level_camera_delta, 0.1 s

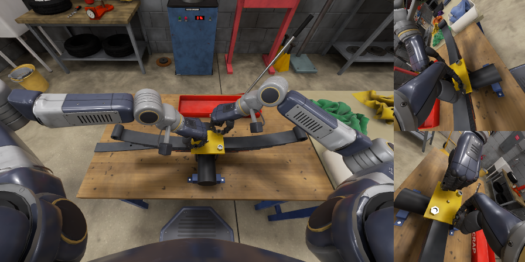R 86 472 316, 0 100 0, -97 0 24, 5, tips 17 33 124, 16 62 125, 6 44 70, -10 40 62, -21 40 56. L -5 473 253, -1 100 0, -98 -1 -18, 5, tips 15 -33 124, 16 -62 125, 6 -44 71, -9 -41 63, -21 -40 57. Base. Head 0 56. Camera 644, 0 83 56, 100 0 0

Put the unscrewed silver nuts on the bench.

R500500500500464500495t499511497i502489496m500500498r500500497l500499499 L501500498500465500495t501490497i502510497m500500498r499500497l500500498 B500500500
